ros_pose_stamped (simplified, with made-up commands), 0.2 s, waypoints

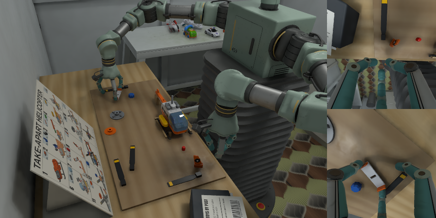R 575 -313 36, 0 1 -100, 5 -100 0, 86, tips 0 -56 147, 38 22 147, -45 28 146. L 354 280 119, 0 1 -100, 52 -86 0, 23, tips 0 19 147, 17 -10 147, -17 -9 146. Base. Camera 733 745 686, -31 -75 -58, -93 37 2
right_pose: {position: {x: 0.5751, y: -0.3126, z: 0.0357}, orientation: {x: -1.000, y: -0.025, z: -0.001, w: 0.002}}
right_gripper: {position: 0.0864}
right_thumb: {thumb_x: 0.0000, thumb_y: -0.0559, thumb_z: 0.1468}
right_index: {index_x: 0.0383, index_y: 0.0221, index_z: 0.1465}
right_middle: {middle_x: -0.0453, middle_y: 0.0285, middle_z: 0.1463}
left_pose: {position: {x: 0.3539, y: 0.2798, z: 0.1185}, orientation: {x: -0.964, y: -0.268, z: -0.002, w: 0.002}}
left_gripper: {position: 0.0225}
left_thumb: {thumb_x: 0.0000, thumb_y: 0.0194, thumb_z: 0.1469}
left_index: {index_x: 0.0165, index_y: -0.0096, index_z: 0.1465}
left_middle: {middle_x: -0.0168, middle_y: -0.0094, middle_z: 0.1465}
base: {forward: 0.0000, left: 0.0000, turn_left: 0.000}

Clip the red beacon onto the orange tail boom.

right_pose: {position: {x: 0.5490, y: -0.2993, z: 0.0601}, orientation: {x: -0.999, y: 0.053, z: -0.001, w: 0.002}}
right_gripper: {position: 0.0716}
right_thumb: {thumb_x: 0.0000, thumb_y: -0.0501, thumb_z: 0.1469}
right_index: {index_x: 0.0384, index_y: 0.0226, index_z: 0.1465}
right_middle: {middle_x: -0.0399, middle_y: 0.0221, middle_z: 0.1462}
left_pose: {position: {x: 0.3691, y: 0.2389, z: 0.1015}, orientation: {x: -0.963, y: -0.268, z: -0.001, w: -0.002}}
left_gripper: {position: 0.0227}
left_thumb: {thumb_x: 0.0000, thumb_y: 0.0191, thumb_z: 0.1472}
left_index: {index_x: 0.0167, index_y: -0.0095, index_z: 0.1468}
left_middle: {middle_x: -0.0172, middle_y: -0.0094, middle_z: 0.1469}
base: {forward: 0.0001, left: 0.0001, turn_left: 0.000}
